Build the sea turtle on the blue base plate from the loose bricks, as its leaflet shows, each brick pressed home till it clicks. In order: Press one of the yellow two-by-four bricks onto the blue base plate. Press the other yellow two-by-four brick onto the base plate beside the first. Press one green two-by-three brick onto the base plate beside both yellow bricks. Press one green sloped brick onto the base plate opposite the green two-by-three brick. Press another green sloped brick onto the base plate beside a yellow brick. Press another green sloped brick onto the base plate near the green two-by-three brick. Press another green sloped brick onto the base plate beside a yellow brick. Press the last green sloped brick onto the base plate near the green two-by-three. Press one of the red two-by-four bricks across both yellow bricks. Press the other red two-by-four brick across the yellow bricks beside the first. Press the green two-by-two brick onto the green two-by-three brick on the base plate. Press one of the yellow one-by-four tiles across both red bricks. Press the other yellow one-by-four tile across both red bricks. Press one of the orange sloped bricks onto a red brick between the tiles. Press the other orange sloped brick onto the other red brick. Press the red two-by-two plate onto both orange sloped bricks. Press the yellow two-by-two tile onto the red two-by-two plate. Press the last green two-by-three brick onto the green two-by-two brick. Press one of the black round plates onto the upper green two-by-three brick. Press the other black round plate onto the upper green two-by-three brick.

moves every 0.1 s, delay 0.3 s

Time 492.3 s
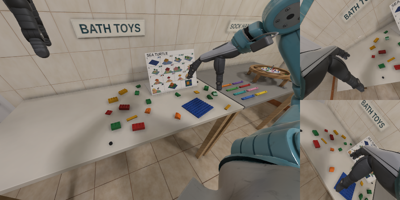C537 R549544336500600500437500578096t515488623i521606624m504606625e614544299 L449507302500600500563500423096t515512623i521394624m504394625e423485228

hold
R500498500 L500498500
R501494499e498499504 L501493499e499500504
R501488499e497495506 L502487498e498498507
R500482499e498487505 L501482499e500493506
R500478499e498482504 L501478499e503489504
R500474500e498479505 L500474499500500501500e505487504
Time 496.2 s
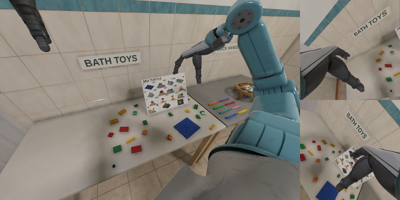C537 R537545350500600500437500577096t515488623i521606624m504606625e602548314 L437508316500600500563500423096t515512623i521394624m504394625e421503245

B549486492
B541488494
B530491495
B518494497
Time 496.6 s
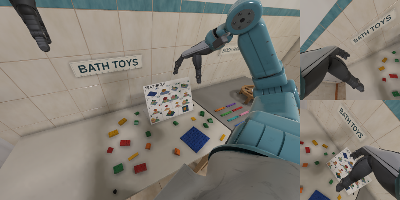C537 R537545350500600500437500577096t515488623i521606624m504606625e602547314 L437508316500600500563499423096t515512623i521394624m504394625e421503245

B507498499
hold
hold
hold
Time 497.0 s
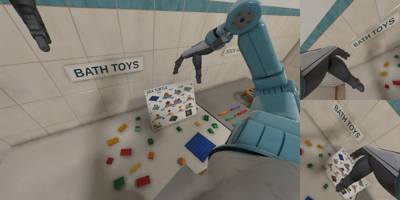C537 R537545350500600500437500577096t515488623i521606624m504606625e602547315 L437508316500600499563499423096t515512623i521394624m504394625e421503247

hold
R500500501
hold
hold
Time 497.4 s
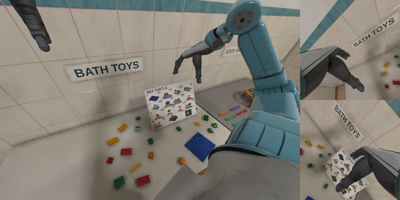C537 R537545350500600500437500577096t515488623i521606624m504606625e601547316 L437508316500600500563500423096t515512623i521394624m504394625e420503248

hold
hold
hold
Ri501500500
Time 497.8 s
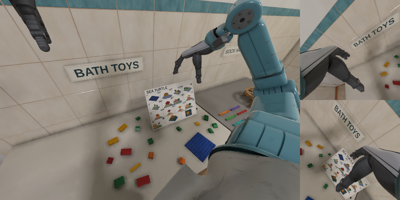C537 R537545350500600500437500577096t515488623i521606624m504606625e601547316 L437508316500600500563500423096t515512623i521394624m504394625e420503249

Ri502500500m501500500
Rm502500500
Rm502500500
Ri501500500
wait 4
R500501502499501501500
R500504505499501502500
R501507508498502503500
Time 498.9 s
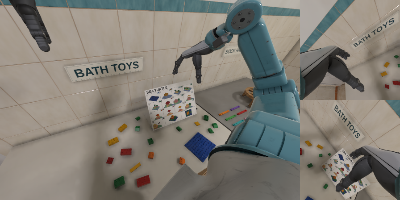C537 R537545350500600500437500577096t515488623i524605624m506606625e601547316 L437508316500600500563500423096t515512623i521394624m504394625e420503248

R501510511497503504500e497512501
R499513514496504505500e493517504
R497516516495504506500e492520504
R494519518494504507500e491521504
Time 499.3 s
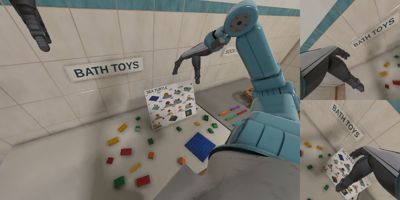C537 R537547353496600497439500579096t515488623i524605624m506606625e601549316 L437508316500600500563500423096t515512623i521394624m504394625e420503248

R490523519494503507500e488523505
R484526520494502507500e484525507
R477528520494502507500e478525510
R470528519494501506500e474525512
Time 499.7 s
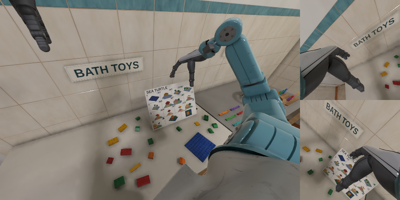C537 R535554360487599490443501582096t515488623i524605624m506606625e598557318 L437508316500600500563500423096t515512623i521394624m504394625e420503248

R463528517494499505500e470522513
R455528514495497504500e466519515
R447525511496495503500e462516516
R442521507498494501500e458511516
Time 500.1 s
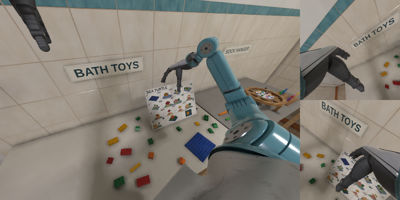C537 R521568369477595479444505583096t515488623i524605624m506606625e586570323 L437508316500600500563500423096t515512623i521394624m504394625e420503248

R438517503500493499500e457506515
R437513498502492498500e456501515
R437508495504492497500e457497514
R439504493506492496500e458492512
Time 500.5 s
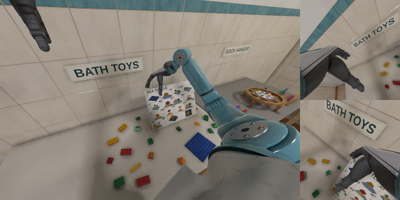C537 R500576372477593473438507578096t515488623i524605624m506606625e573574329 L437508316500600500563500423096t515512623i521394624m504394625e420503248

R443501491508492496500e460489510
R449498490509492496500e463487508
R455496490510492495500e466485506
R460494491510493495500e470484504
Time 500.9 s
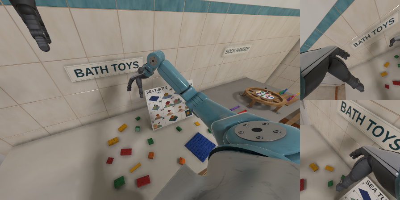C537 R474579370486596477429507570096t515488623i524605624m506606625e553573335 L437508316500600500563500423096t515512623i521394624m504394625e420503248

R467494492510495496500e475484503
R474495493509496496500e480487502
R480495495507497497500e484489501
R486496497505498498500e489493500
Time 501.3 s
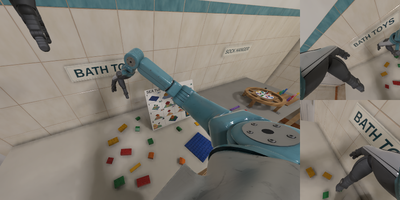C537 R455578366495599490422503562096t515488623i524605624m506606625e538566338 L437508316500600500563500423096t515512623i521394624m504394625e420503248

R491497498503498499500e494495500
R496499499
hold
hold
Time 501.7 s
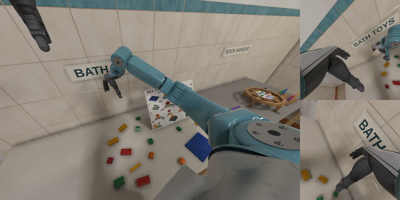C537 R447576365500600499419501559096t515488623i524605624m506606625e531561339 L437508316500600500563500423096t515512623i521394624m504394625e420503248

R501512500t500501500i500497501m500499500
R501528500t500506501i500490501m500493500
R500546500t500511501i500486501m500488500
R500560500t500515501i500488500m500488500
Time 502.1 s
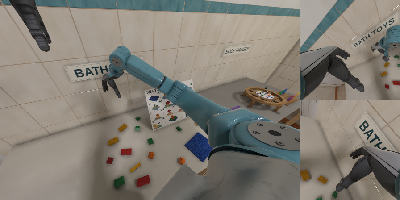C537 R447577365500600500419500559096t515488623i524605625m506606625e530561339 L437508316500600500563500423096t515512623i521394624m504394625e420503248

R500567500t500513500i500490500m500488500
R501568500t500512500i500489500m500488500
R500568499t500513500i500489500m500488500
R500567499501501501500t500506500i500495500m500489500e505523487
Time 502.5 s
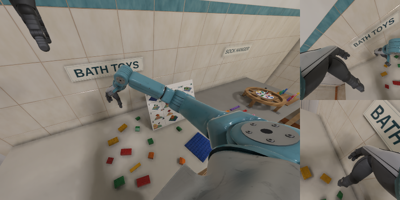C537 R447598365500600499419501559076t515501625i524590626m506594625e533570336 L437508316500600500563500423096t515512623i521394624m504394625e420503248

R500561500t500504500i500495500m500495500
R501551500t500503500m500496500
R500536499t500503500
R500521500t500504499i500497499m500496499
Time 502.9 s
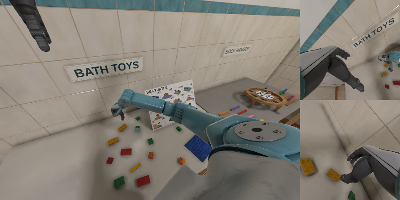C537 R447627365500600500420500559051t515513624i524580626m506579625e536581331 L437508316500600500563500423096t515512623i521394624m504394625e420503248

R500509500t500501500i500500499m500499500
Ri500501500
R500500500
hold
